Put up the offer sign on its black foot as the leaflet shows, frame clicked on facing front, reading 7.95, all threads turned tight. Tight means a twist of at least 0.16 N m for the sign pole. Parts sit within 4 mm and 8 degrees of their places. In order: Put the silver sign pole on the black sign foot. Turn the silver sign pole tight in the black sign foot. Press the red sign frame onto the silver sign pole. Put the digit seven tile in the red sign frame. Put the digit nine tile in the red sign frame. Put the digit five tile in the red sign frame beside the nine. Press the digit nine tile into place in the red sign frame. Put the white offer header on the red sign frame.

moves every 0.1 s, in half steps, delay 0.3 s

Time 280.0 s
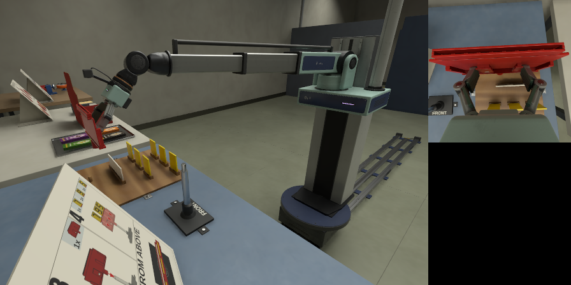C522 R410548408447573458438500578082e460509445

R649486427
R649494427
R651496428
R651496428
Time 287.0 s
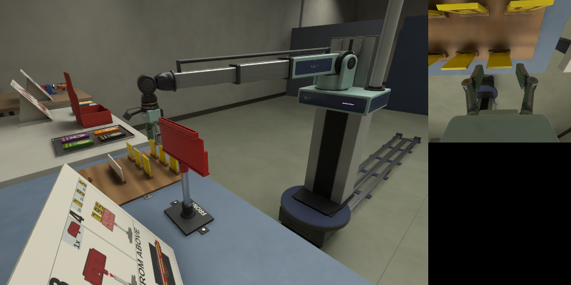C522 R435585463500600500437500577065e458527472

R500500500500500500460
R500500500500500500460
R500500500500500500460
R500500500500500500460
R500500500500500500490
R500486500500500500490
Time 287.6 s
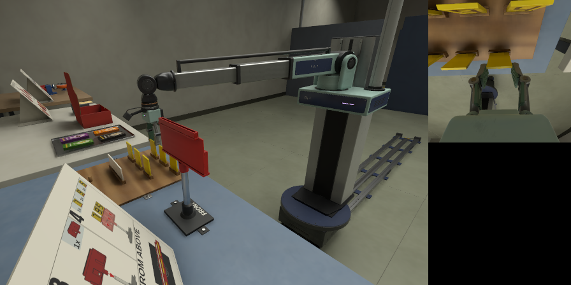C522 R435585463500600500437500577047e458527472

R500460500500500500490
R504428495
R510402486
R519386470
R533376453
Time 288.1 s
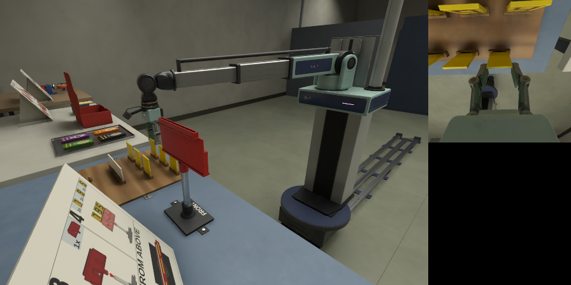C522 R435583463500600500437500577047e458525472

R541368439
R548366431
R551368425
R555374420
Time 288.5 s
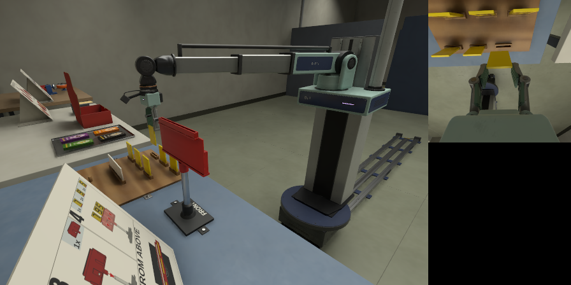C522 R437566459500600500437500577047e461510469

R560386409
R567402399
R577424387
R582448378
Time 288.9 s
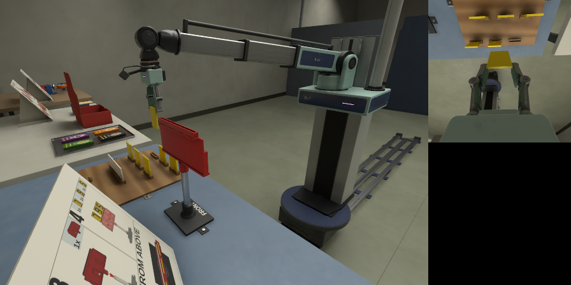C522 R445544447499600500437500577047e468490458

R587468374
R589480370
R589486368
R592488367
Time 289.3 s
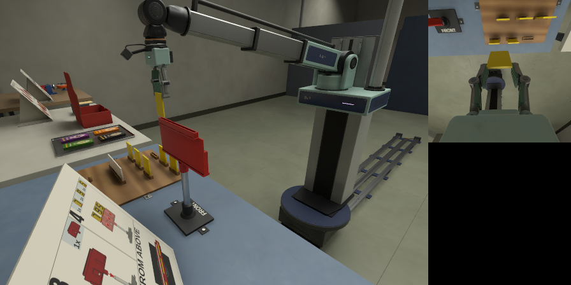C522 R455531432499600500437500577047e478478442

R592490367
R591490368
R589490368
R589492368
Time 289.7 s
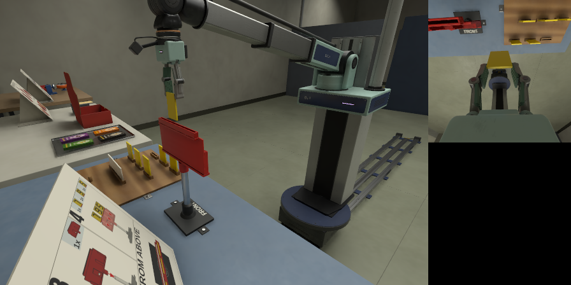C522 R471527408499600500437500577047e491475423

R578494369
R558498373
R530504386
R504508403
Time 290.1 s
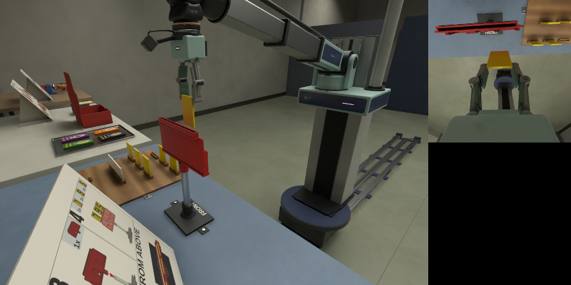C522 R486525386500600500437500577047e504474403

R492510429
R489506459
hold
hold
